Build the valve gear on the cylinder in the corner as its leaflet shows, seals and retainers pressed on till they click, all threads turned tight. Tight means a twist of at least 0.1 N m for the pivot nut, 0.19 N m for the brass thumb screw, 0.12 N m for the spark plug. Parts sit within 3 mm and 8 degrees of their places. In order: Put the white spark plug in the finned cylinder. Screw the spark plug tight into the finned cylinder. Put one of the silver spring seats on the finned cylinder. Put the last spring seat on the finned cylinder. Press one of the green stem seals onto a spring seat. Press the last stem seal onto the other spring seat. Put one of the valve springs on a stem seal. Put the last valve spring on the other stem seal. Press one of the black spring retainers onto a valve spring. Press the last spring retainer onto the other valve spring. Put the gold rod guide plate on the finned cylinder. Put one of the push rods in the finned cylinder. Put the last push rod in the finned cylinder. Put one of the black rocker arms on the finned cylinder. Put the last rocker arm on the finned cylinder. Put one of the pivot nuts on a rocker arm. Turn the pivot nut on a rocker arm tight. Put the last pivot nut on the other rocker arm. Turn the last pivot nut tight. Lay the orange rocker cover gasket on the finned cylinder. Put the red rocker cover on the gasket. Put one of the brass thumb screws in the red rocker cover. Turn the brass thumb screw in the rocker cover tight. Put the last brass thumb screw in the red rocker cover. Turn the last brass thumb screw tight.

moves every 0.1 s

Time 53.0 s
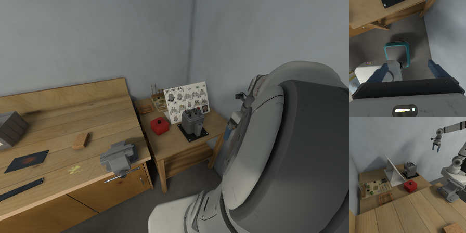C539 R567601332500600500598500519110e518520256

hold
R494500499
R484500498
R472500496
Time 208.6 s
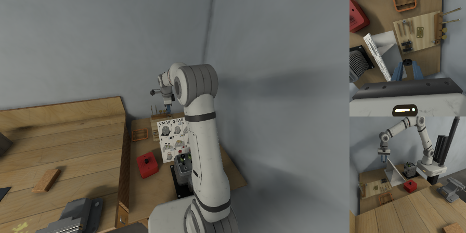C539 R489622411505599513498487599025e511534319

R529484441485541500500
R530491439484541498500
R529498439484540496500
R529505439484538494500
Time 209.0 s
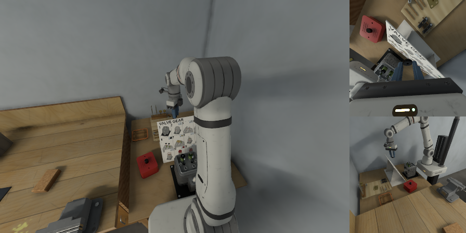C539 R501618386507599489553506584025e516528307

R528511439483537492500
R527517440484535490500
R525523442484532488500
R524528444485529487500
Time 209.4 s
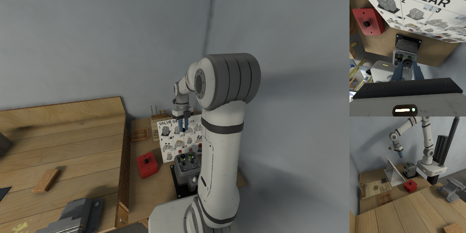C539 R511624361508593463588511546025e520525302

R522531448486525488500
R518531456489520489500
R513529467491515491500
R508525481495508495500
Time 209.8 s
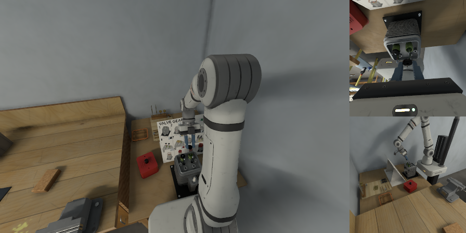C539 R519637342508584446599501516025e522526305

R504520493498503498500
R501512498
hold
hold
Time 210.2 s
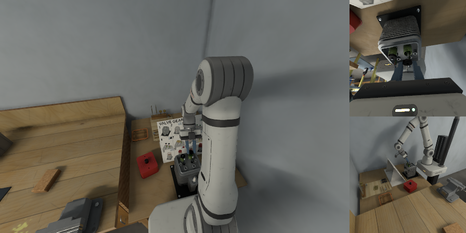C539 R520643340508583444599500513025e522528308

hold
R501502501
R502506501
R502510501
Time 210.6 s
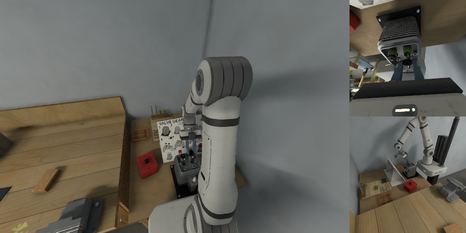C539 R520644341508583444599500513025e522528310

R501512501
R501511500
R501509500
R500505500
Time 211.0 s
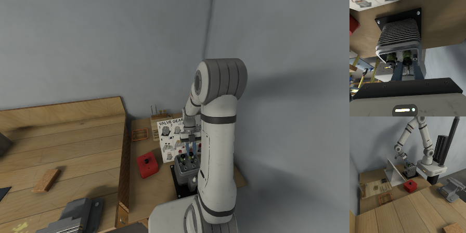C539 R520649341507583444599500513025e522530313

hold
hold
R501501500500500500510
R501501500500500500508
hold
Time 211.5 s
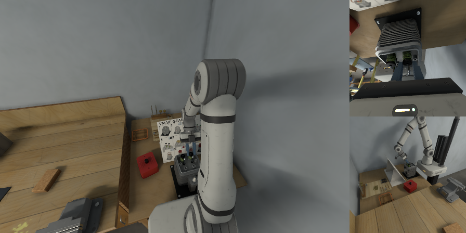C539 R520649341508583444599500513025e522530313

hold
R500500499
hold
R500496499
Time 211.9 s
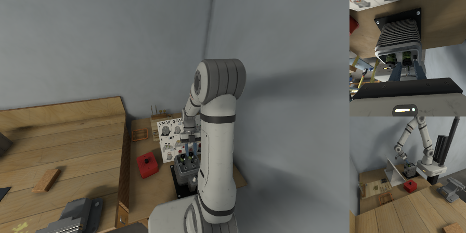C539 R520649341508583444599500513033e521530313

R500489499
R499488499
hold
R500499500
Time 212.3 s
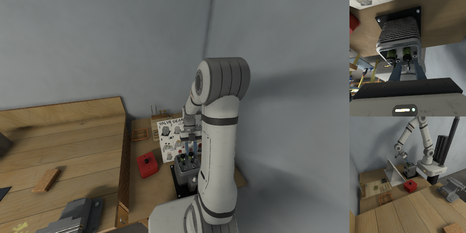C539 R520646341508583444599500513033e522529311

R501500500500500500479
hold
hold
hold
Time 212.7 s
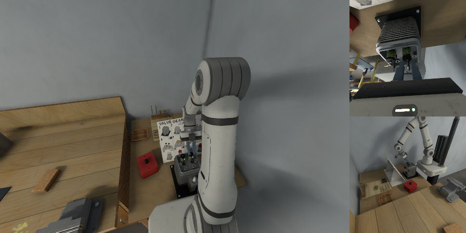C539 R520646340508583444599500513014e522529311

hold
hold
hold
R500502500
R500505500
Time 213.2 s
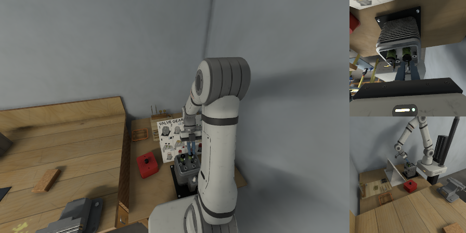C539 R520646341508583444599500513012e522529311

R500505500
R500504500
hold
hold
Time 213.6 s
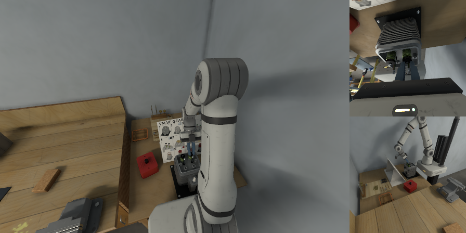C539 R520647341508583444599500513012e522529312

R500505500
R500507500
R500509500
R500510500
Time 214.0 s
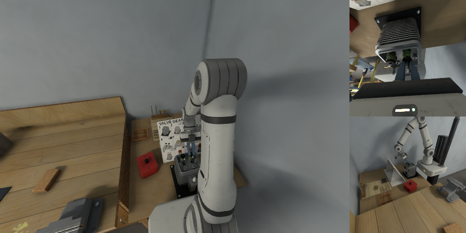C539 R520648341508582444599500513012e521530313

hold
hold
R500500500
R499490502501501500500
R495477511503503499500
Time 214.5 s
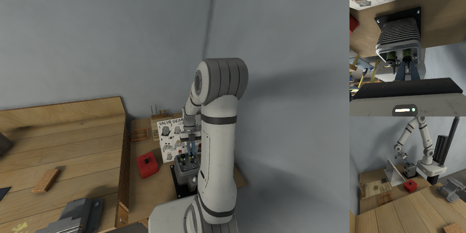C539 R520646341508582444599499513012e522529311

R489467522505506498500
R483463536507511496500
R479464546509514495504
R476467551510516495500
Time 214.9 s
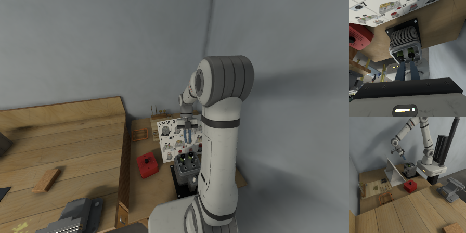C539 R514632355505587452600493498012e521527307

R475470553510518495500
R474475555511520496500
R473480557511521496500
R472486558511523496500
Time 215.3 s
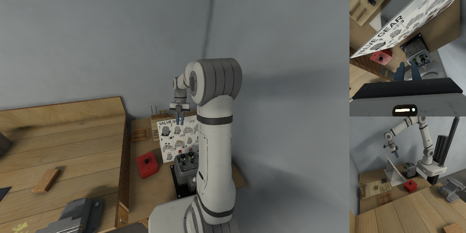C539 R504621377500594465595489470016e518530313

R471493559510525497500
R470501559510526498500
R471508558509527498500
R471517557508527499500
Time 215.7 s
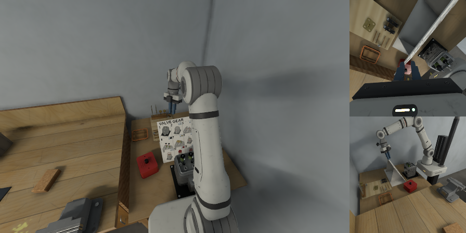C539 R492620402494598479576491436016e514538326

R471525555508527500500
R473533551507527500500
R475538547505526500500
R476545543504524501500
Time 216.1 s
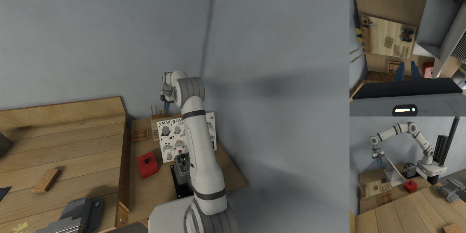C539 R481632424489599491546497411016e508553341

R478550540503522501500
R481554535502521501500
R483557531502519501500
R485559526501517501500
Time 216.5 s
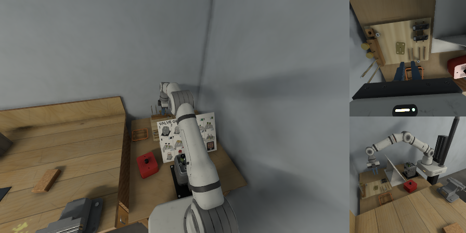C539 R472654439487599497518500402016e504572353

R487559521501514500500
R491554515501510500500
R494545509500506500500
R498533504
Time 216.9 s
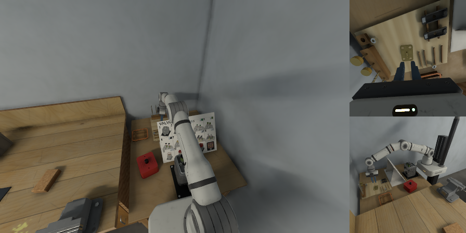C539 R468676446486599499502500400016e501590360

R499524501
R500512500
hold
hold
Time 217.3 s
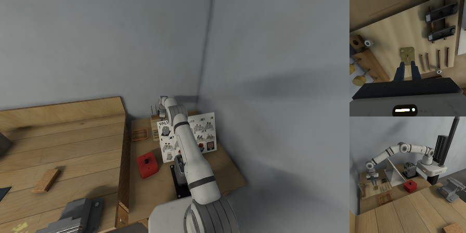C539 R468682446486599500502500400016e500594361

hold
R501508499
R501515499
R500518500500499500500
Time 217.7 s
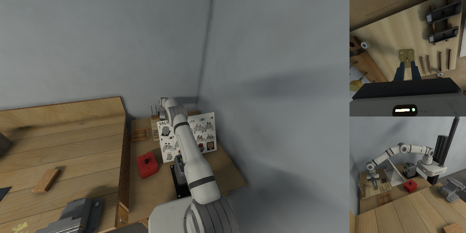C539 R468686446486599499502500400016e500595362

R500515501
R500513499
R500509499
R500507499
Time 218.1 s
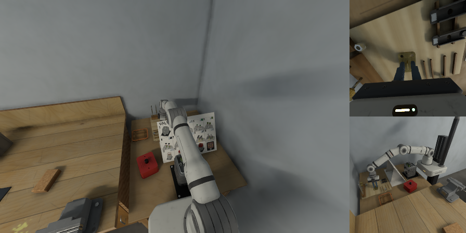C539 R468691446486599500503500400016e500599363

R500505500
hold
hold
R500500500501500501483
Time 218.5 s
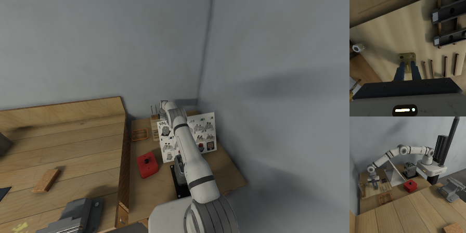C539 R468692446486599500503500400016e500600363

hold
R501500500500500500500
hold
hold
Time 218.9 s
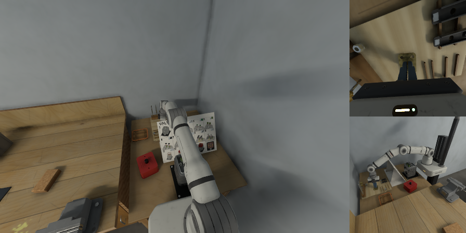C539 R468692446486599500503500400002e500599363

hold
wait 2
R500490499
R500479499
R501466498
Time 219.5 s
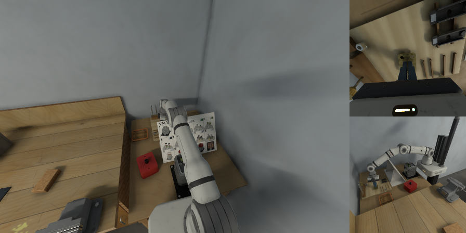C539 R468688446486599500503500400002e500596362

R503457495501499500500
R506448490501498500500
R509441485502497500500
R512440480502497500500
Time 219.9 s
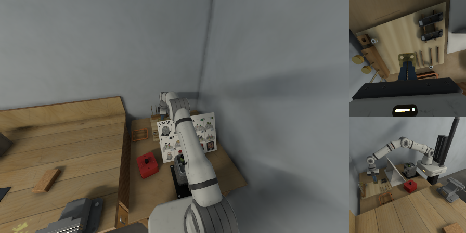C539 R471668442486599502505503400002e502578356

R514441477502497500500
R515443474502496500500
R517444471502496500500
R518447467501496500500
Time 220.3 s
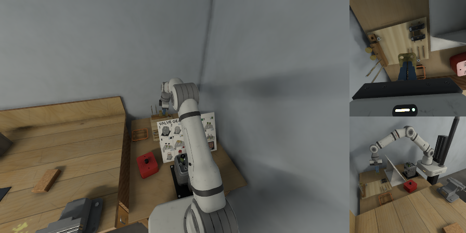C539 R477644431485599505511507401002e507555343

R520450464500496500500
R521455460500496500500
R522459456500496499500
R524465451499496499500
